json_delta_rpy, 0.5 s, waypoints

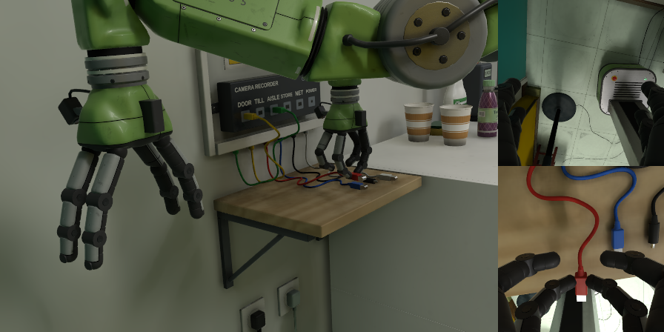R 444 -258 56, 0 1 -100, -34 -94 -1, 38, tips 18 -27 131, 18 27 131, -18 12 144, -18 -13 145. L 381 405 167, 0 0 -100, 0 -100 0, 126, tips 18 74 147, 18 -74 147, -18 -74 147, -18 74 147. Base. Camera -24 765 353, 56 -79 -24, -82 -56 -7

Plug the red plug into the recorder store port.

{"right": {"position": {"x": -2.6, "y": -13.9, "z": 80.0}, "rotation": {"roll": -0.1, "pitch": 0.3, "yaw": -54.7}, "thumb": {"thumb_x": 0.0, "thumb_y": 0.3, "thumb_z": 0.0}, "index": {"index_x": 0.0, "index_y": 0.2, "index_z": 0.1}, "middle": {"middle_x": 0.0, "middle_y": -17.5, "middle_z": -7.5}, "ring": {"ring_x": 0.0, "ring_y": 17.5, "ring_z": -7.4}}, "left": {"position": {"x": 1.0, "y": 0.4, "z": -0.6}, "rotation": {"roll": 0.0, "pitch": -0.1, "yaw": 0.0}}, "base": {"forward": -0.1, "left": 0.1, "turn_left": 0.0}}
